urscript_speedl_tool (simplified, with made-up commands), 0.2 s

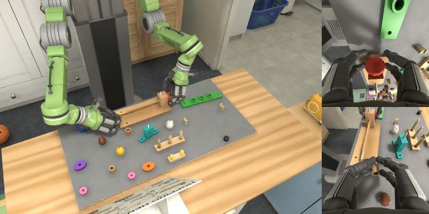R -166 789 621, 63 67 39, 54 -1 -84, 0, tips 18 -4 146, 18 9 146, -18 17 147, -18 -16 146. L 63 817 782, -27 95 -19, 40 -7 -91, 36, tips 18 26 147, 18 -26 146, -18 -30 147, -18 30 147. Base. Camera 869, 2 75 66, 100 -2 0

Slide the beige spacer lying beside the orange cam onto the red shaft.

right: speedl(in_tool([-0.017, -0.116, -0.011, -0.25, 0.92, 0.15]), a=5)
right: rq_move(255)
right: set_thumb([0.000, 0.000, 0.000])
right: set_index([0.000, 0.000, 0.000])
right: set_middle([0.000, 0.000, 0.000])
right: set_ring([0.000, 0.000, 0.000])
left: speedl(in_tool([0.000, 0.000, 0.000, 0.00, 0.00, 0.00]), a=5)
left: rq_move(182)
left: set_thumb([0.000, 0.000, 0.000])
left: set_index([0.000, 0.000, 0.000])
left: set_middle([0.000, 0.000, 0.000])
left: set_ring([0.000, 0.000, 0.000])
set_base([0.000, 0.000, 0.00])
